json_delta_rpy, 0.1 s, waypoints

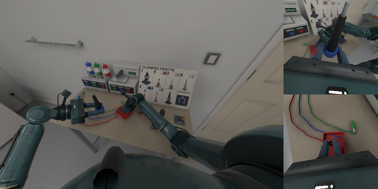R 567 11 53, 40 50 -77, 79 -61 1, 15. L 455 104 227, 26 -88 -39, -96 -28 -1, 40. Base. Camera 110 -21 599, 71 -18 -68, -25 -97 0

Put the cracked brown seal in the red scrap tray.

{"right": {"position": {"x": 1.8, "y": -6.5, "z": -12.1}, "grip": 0.09}, "left": {"position": {"x": -0.3, "y": 0.0, "z": 0.2}, "rotation": {"roll": 0.2, "pitch": 0.0, "yaw": -0.3}, "grip": 0.01}, "base": {"forward": -0.2, "left": -0.3, "turn_left": 0.0}}
